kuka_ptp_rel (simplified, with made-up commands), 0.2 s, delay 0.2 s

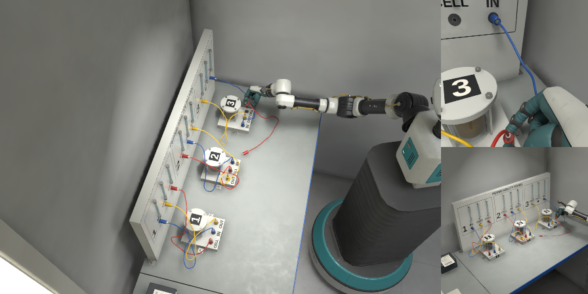R joints 27 36 73 14 -55 70, 590 -558 91, 48 21 -86, 42 -91 1, 2, tips 14 35 123, 20 58 125, 7 45 63, -11 43 56, -22 42 51. Torso joints 312. Base. Camera 890 715 1762, -7 -53 -85, -99 14 -1

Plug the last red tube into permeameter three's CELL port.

PTP_REL {A1 -0.03, A2 -0.03, A3 -0.03, A4 -0.03, A5 0.05, A6 0.02}
GRIP(0.0)
SET_thumb({thumb_x 0.3, thumb_y -11.8, thumb_z 5.9})
SET_index({index_x -2.8, index_y 11.6, index_z 6.0})
